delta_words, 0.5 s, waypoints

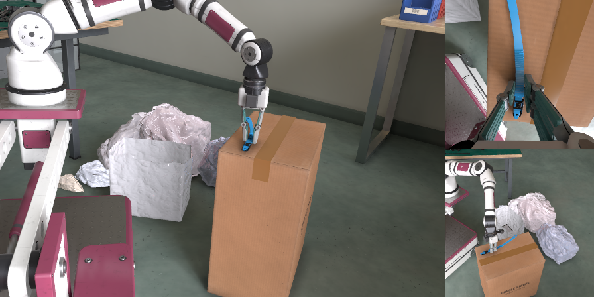R 120 479 1185, 3 100 -1, 98 -3 -18, 17. Camera 1021, 3 41 91, 100 -8 0

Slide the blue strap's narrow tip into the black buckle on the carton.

R left 25 up 14 away 106 ccw 34 close 6
